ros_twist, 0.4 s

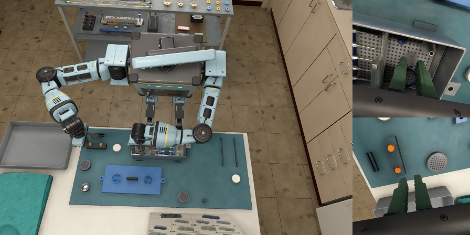R 407 -396 165, 1 0 -100, 100 0 1, 12. L 378 -120 58, -1 -1 -100, 0 -100 1, 16. Base. Camera 892 14 1358, -48 4 -88, -2 100 5

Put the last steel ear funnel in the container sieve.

right_twist: {linear: {x: 0.000, y: 0.000, z: 0.000}, angular: {x: 0.00, y: 0.00, z: 0.00}}
right_gripper: {position: 0.012}
left_twist: {linear: {x: 0.009, y: 0.014, z: 0.111}, angular: {x: 0.00, y: -0.01, z: 0.00}}
left_gripper: {position: 0.025}
cmd_vel: {linear: {x: 0.000, y: 0.000}, angular: {z: 0.000}}
